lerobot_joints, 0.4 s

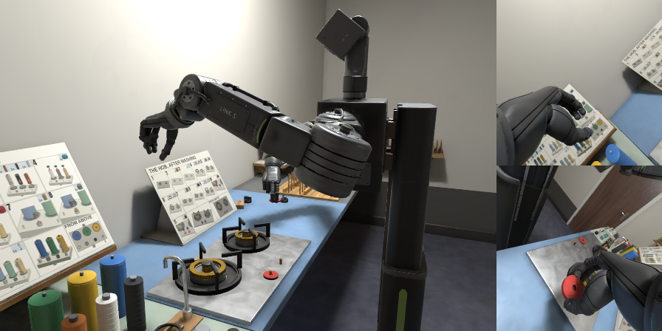R joints 78 73 -102 126 108 -52 -65, 333 -193 144, 1 0 -100, -23 97 0, 37, tips 13 13 104, 20 63 105, 5 63 105, -8 35 50, -18 34 45. L joints 96 102 -75 125 91 -51 11, 440 380 406, 34 -9 -94, -91 24 -35, 22, tips 13 -22 104, 20 -56 105, 5 -56 105, -8 -34 55, -18 -33 50. Torso joints 780. Base. Camera -47 1081 555, 35 -91 -21, -93 -36 0
{"right_j1.pos": 78.4, "right_j2.pos": 73.4, "right_j3.pos": -101.7, "right_j4.pos": 125.7, "right_j5.pos": 107.5, "right_j6.pos": -51.9, "right_j7.pos": -64.8, "right_grip.pos": 46, "right_thumb_x.pos": 13.3, "right_thumb_y.pos": 13.0, "right_thumb_z.pos": 104.3, "right_index_x.pos": 20.3, "right_index_y.pos": 63.1, "right_index_z.pos": 105.4, "right_middle_x.pos": 5.1, "right_middle_y.pos": 62.8, "right_middle_z.pos": 105.3, "right_ring_x.pos": -8.0, "right_ring_y.pos": 34.6, "right_ring_z.pos": 50.0, "right_little_x.pos": -18.4, "right_little_y.pos": 33.9, "right_little_z.pos": 45.2, "left_j1.pos": 95.9, "left_j2.pos": 102.4, "left_j3.pos": -74.7, "left_j4.pos": 124.8, "left_j5.pos": 91.3, "left_j6.pos": -51.2, "left_j7.pos": 10.9, "left_grip.pos": 27, "left_thumb_x.pos": 12.6, "left_thumb_y.pos": -22.1, "left_thumb_z.pos": 104.4, "left_index_x.pos": 19.7, "left_index_y.pos": -56.4, "left_index_z.pos": 105.4, "left_middle_x.pos": 5.2, "left_middle_y.pos": -56.3, "left_middle_z.pos": 105.4, "left_ring_x.pos": -8.5, "left_ring_y.pos": -33.7, "left_ring_z.pos": 55.0, "left_little_x.pos": -18.1, "left_little_y.pos": -32.9, "left_little_z.pos": 49.6, "t1.pos": 779.8, "forward.pos": 0.0, "left.pos": 0.0, "turn_left.pos": 0.0}

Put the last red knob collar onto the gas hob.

{"right_j1.pos": 77.0, "right_j2.pos": 55.4, "right_j3.pos": -102.5, "right_j4.pos": 130.8, "right_j5.pos": 93.3, "right_j6.pos": -46.5, "right_j7.pos": -44.5, "right_grip.pos": 28, "right_thumb_x.pos": 12.4, "right_thumb_y.pos": 19.0, "right_thumb_z.pos": 103.3, "right_index_x.pos": 19.4, "right_index_y.pos": 61.0, "right_index_z.pos": 104.6, "right_middle_x.pos": 5.1, "right_middle_y.pos": 60.4, "right_middle_z.pos": 105.1, "right_ring_x.pos": -8.0, "right_ring_y.pos": 34.7, "right_ring_z.pos": 49.9, "right_little_x.pos": -18.2, "right_little_y.pos": 33.9, "right_little_z.pos": 45.1, "left_j1.pos": 95.8, "left_j2.pos": 102.6, "left_j3.pos": -74.7, "left_j4.pos": 124.8, "left_j5.pos": 91.4, "left_j6.pos": -51.1, "left_j7.pos": 10.8, "left_grip.pos": 27, "left_thumb_x.pos": 12.8, "left_thumb_y.pos": -22.3, "left_thumb_z.pos": 104.4, "left_index_x.pos": 19.7, "left_index_y.pos": -56.3, "left_index_z.pos": 105.4, "left_middle_x.pos": 5.5, "left_middle_y.pos": -56.6, "left_middle_z.pos": 104.7, "left_ring_x.pos": -8.5, "left_ring_y.pos": -33.6, "left_ring_z.pos": 54.7, "left_little_x.pos": -17.9, "left_little_y.pos": -32.9, "left_little_z.pos": 49.7, "t1.pos": 780.1, "forward.pos": 0.1, "left.pos": 0.0, "turn_left.pos": 0.0}
